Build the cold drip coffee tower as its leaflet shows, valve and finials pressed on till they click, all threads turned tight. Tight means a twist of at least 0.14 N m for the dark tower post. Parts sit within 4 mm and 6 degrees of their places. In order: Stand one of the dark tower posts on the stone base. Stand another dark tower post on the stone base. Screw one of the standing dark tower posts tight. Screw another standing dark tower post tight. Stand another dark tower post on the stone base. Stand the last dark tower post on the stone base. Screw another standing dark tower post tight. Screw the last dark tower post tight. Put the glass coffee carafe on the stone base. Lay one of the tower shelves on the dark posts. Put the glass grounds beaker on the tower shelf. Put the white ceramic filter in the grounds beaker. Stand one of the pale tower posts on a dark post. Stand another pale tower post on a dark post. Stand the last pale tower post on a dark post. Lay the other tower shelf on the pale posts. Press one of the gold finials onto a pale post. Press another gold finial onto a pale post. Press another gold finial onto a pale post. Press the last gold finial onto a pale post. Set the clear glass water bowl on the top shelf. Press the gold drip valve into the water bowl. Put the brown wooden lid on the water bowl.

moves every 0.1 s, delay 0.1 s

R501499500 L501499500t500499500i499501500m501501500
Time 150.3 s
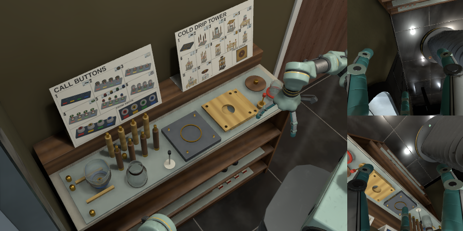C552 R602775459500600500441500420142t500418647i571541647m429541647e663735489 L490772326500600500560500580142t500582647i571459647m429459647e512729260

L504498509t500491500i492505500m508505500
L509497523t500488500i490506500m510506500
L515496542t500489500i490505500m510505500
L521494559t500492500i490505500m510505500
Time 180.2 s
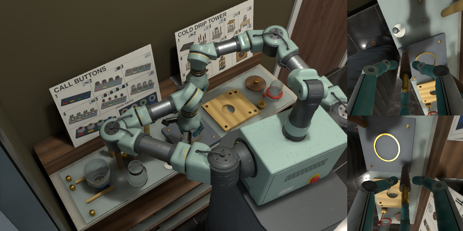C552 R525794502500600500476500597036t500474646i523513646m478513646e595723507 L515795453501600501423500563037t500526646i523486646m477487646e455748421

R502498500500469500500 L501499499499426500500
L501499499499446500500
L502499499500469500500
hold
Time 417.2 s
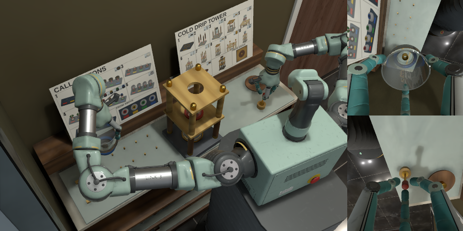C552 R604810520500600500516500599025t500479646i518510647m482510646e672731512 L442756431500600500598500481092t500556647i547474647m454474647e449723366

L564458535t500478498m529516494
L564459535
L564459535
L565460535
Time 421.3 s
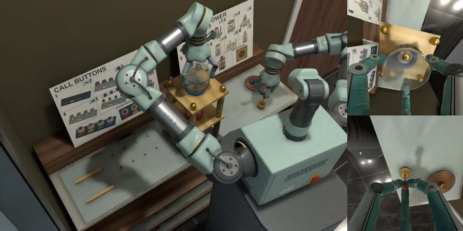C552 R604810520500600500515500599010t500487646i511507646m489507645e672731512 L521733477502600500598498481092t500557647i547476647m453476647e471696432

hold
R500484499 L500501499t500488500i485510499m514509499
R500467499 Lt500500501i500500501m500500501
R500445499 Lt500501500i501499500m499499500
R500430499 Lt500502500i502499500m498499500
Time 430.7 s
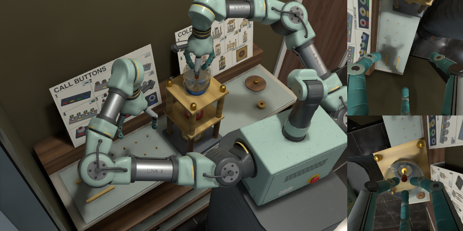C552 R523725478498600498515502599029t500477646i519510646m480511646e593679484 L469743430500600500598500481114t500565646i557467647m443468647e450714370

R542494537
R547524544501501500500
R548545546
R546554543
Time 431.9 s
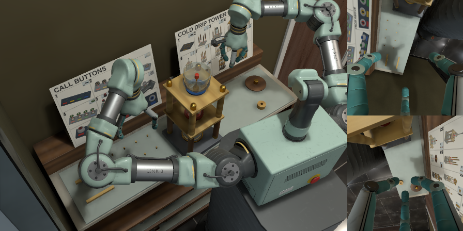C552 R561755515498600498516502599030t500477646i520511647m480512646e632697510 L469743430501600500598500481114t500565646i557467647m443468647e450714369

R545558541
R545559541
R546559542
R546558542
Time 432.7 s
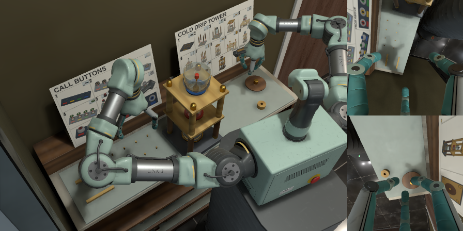C552 R589793542499600499516501599030t500477646i520511647m480512646e654720516 L469743430500600500598500481114t500565646i557467647m443468647e450714369

R536555533
R528549525
R518536516
R510521507
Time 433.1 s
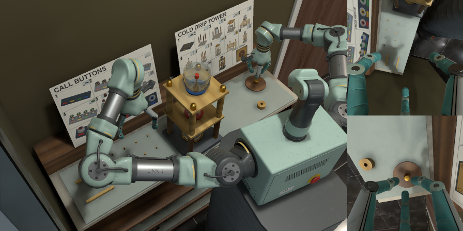C552 R601811553500600499516501599030t500477646i520511647m480512646e657731516 L469743430500600500598500481114t500565646i557467647m443468647e450714369

hold
R502501500
hold
hold
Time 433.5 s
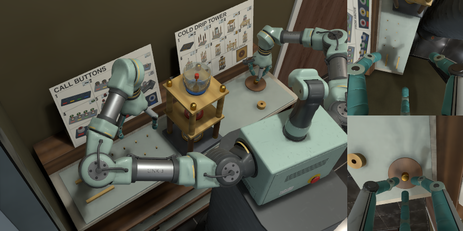C552 R603816555500600500516500599030t500477646i520511647m480512646e658735516 L469743430500600500598500481114t500565646i557467647m443468647e450714369

hold
hold
R499499499
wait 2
R500498499
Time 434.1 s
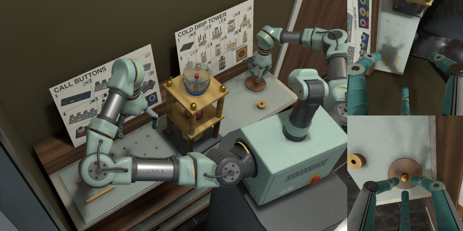C552 R603817555500600500516500599030t500477646i520511647m480512646e657735516 L469743430500600500598500481114t500565646i557467647m443468647e450714369

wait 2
R501508499
R501517499
R501525499
R501524499
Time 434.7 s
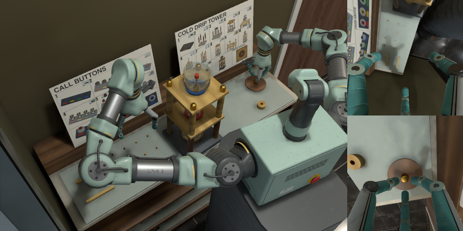C552 R602819555500600500516500599030t500477646i520511647m480512646e657736517 L469743430500600500598500481114t500565646i557467647m443468647e450714369

R501517499
R501509499
hold
hold
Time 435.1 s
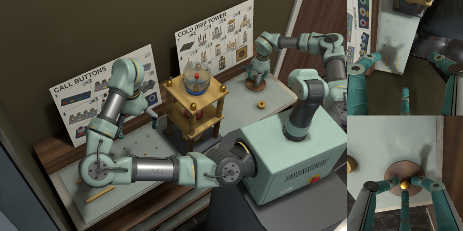C552 R602825555500600500516500599030t500477646i520511647m480512646e656740517 L469743430500600500598500481114t500565646i557467647m443468647e450714369

R501499499
hold
Rt500507500i492496499m507496500
R501499499501499500500t500502499i495498498m503498499
Rt500512495i483491491m515491492
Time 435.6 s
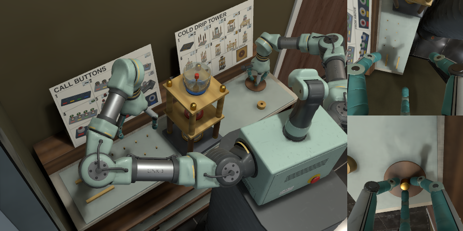C552 R602825555500600500516500599024t500480646i517510647m482510647e656740517 L469743430500600500598500481114t500565646i557467647m443468647e450714369

Rt500504500i496498500m504498500
R501498500500500500500t500498501i501500501m499501501
Rt500509496i487492493m513493493
Rt500521487i474484480m527485480
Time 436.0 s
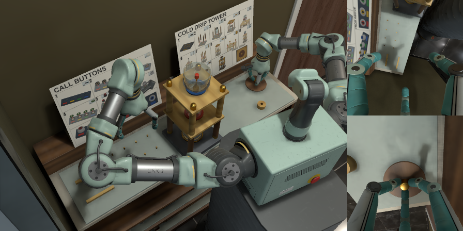C552 R602825555500600500515500599019t500481646i514508646m485509646e656740517 L469743430500600500598500481114t500565646i557467647m443468647e450714369

R501499499t500527483i469482473m531482474
R501496499t500525484
R501483498i471483475m529482476
R501466499
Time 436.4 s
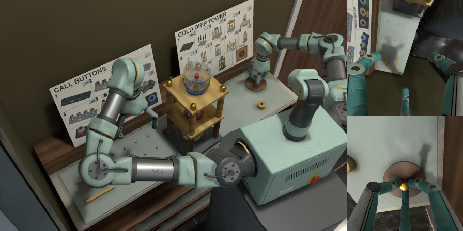C552 R603825555500600500515500599014t500484644i512507644m487508644e656740517 L469743430500600500598500481114t500565646i557467647m443468647e450714369

R501445499
R501429499
R500419499
R500415498
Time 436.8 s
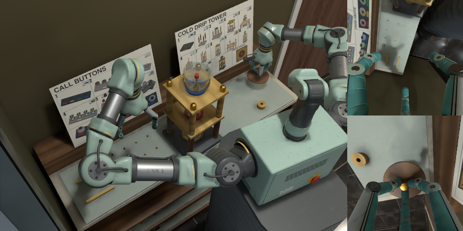C552 R603809555500600500515500599014t500484644i512507644m487508644e658732516 L469743430500600500598500481114t500565646i557467647m443468647e450714369

R499413497
R496413494
R489416487
R481420479
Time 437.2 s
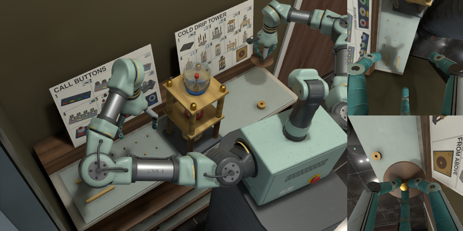C552 R602782555500600500515500599014t500484644i512507644m487508644e660717514 L469743430500600500598500481114t500565646i557467647m443468647e450714369

R471427469
R463434461
R455443454
R451450450
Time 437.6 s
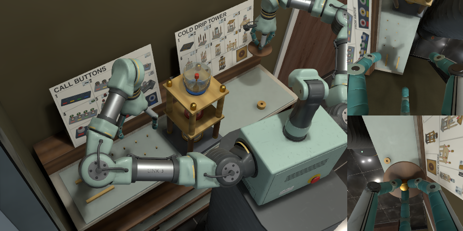C552 R592759545500600500515500599014t500484644i512507644m487508644e655703510 L469743430500600500598500481114t500565646i557467647m443468647e450714369

R449454448
R448456447
R448456447
R448456447
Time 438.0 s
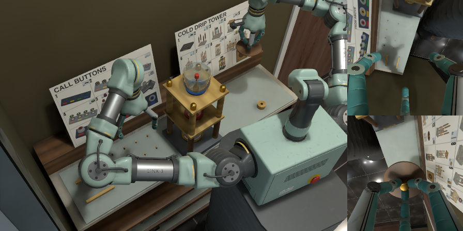C552 R576744529500600500515500599014t500484644i512507644m487508644e644692507 L469743430500600500598500481114t500565646i557467647m443468647e450714369

R448456447
R449457447
R449457447i472482476
R449457447
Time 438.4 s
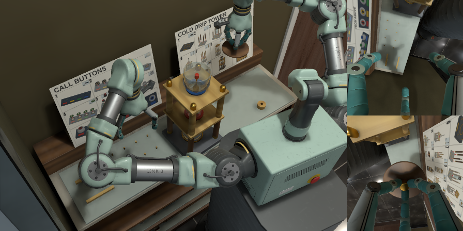C552 R558730513501600500515500599014t500484644i512507644m487508644e629683501 L469743430500600500598500481114t500565646i557467647m443468647e450714369

R449456446
R448457446
R448458446
R448464446
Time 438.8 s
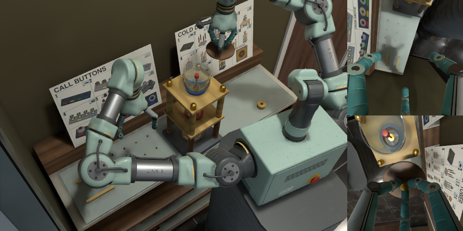C552 R541717496501600500515500599014t500484644i512507644m487508644e612675490 L469743430500600500598500481114t500565646i557467647m443468647e450714369

R450483448
R455506452m528481477
R468526466
R482535480
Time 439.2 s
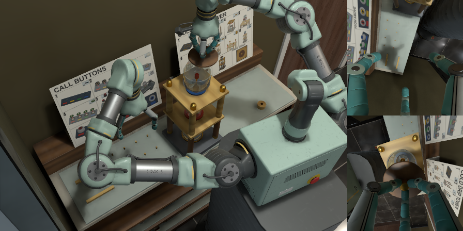C552 R525712480501600500515499599014t500484644i512507644m487507644e594672476 L469743430500600500598500481114t500565646i557467647m443468647e450714370

R494528492
hold
hold
hold
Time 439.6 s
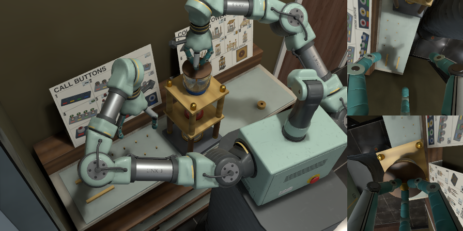C552 R522721477501600500515500599014t500484644i512507644m487507644e591676478 L469743431500600500598500481114t500565646i557467647m443468647e450714370

hold
hold
hold
hold
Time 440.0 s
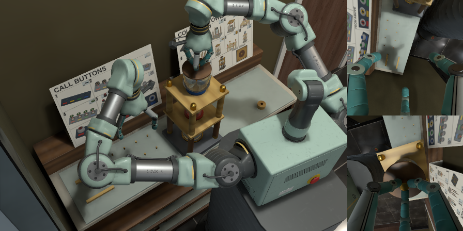C552 R521721477500600500515500599014t500484644i512507644m487507644e591677478 L469743430501600500598500481114t500565646i557467647m443468647e450714370

R504499500
R504499500
hold
hold
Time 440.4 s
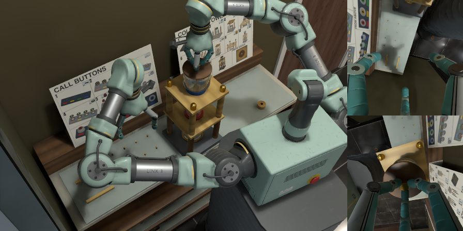C552 R522721477500600500515500599014t500484644i512507644m487507644e591677479 L469743430500600500598500481114t500565646i557467647m443468647e450714370

hold
R502499502497500501500
R503500504494500502500
R503501504
R503503502
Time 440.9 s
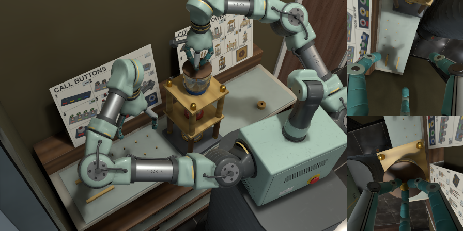C552 R522722478499600497515503599014t500484644i512507644m487507644e592677480 L469743430501600500598500481114t500565646i557467647m443468647e450714370

R502505500
R502507499t500525484i472481476e497509506
R502508499
R502508499
